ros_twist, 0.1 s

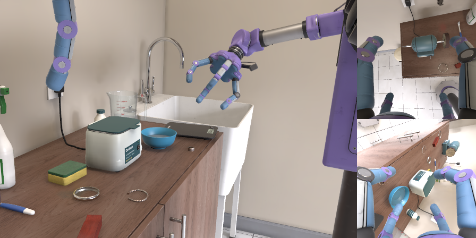R 522 -483 221, 23 77 -60, 81 19 56, 125, tips 0 -77 179, 67 0 179, 0 67 179, -67 0 179. L 471 415 425, 49 18 -85, 64 -74 21, 195, tips 0 110 179, 110 0 179, 0 -110 179, -110 0 179. Camera 95 673 442, 40 -88 -26, -90 -43 5

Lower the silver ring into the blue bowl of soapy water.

right_twist: {linear: {x: 0.054, y: -0.006, z: -0.095}, angular: {x: 0.57, y: -0.14, z: -0.51}}
right_gripper: {position: 0.107}
right_thumb: {thumb_x: 0.000, thumb_y: 0.028, thumb_z: 0.000}
right_index: {index_x: -0.034, index_y: 0.000, index_z: 0.000}
right_middle: {middle_x: 0.000, middle_y: -0.034, middle_z: 0.000}
right_ring: {ring_x: 0.033, ring_y: 0.000, ring_z: 0.000}
left_twist: {linear: {x: -0.001, y: 0.001, z: 0.000}, angular: {x: 0.00, y: 0.00, z: 0.00}}
left_gripper: {position: 0.195}
left_thumb: {thumb_x: 0.000, thumb_y: 0.000, thumb_z: 0.000}
left_index: {index_x: 0.000, index_y: 0.000, index_z: 0.000}
left_middle: {middle_x: 0.000, middle_y: 0.000, middle_z: 0.000}
left_ring: {ring_x: 0.000, ring_y: 0.000, ring_z: 0.000}
